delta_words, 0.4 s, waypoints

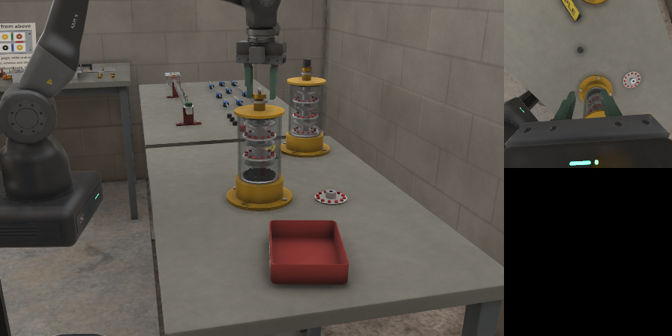R 21 248 1221, 0 100 0, 95 0 -31, 46. Base. Camera 475, 0 34 94, 100 0 0

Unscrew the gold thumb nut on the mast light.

R left 5 up 61 near 100 cw 13 B500500500
